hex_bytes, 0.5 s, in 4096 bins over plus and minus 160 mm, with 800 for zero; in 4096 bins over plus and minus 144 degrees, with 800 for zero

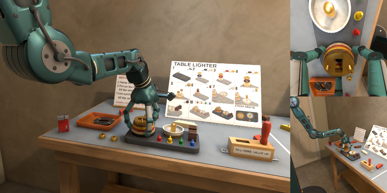R 5 255 598, 0 100 0, -70 0 -72, 78, tips 0 -47 152, 41 24 152, -42 24 152. Base. Camera 300, 1 24 97, 100 -4 0

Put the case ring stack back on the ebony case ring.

7F67F981380080080072B80073782391287D8336E6891833800800800
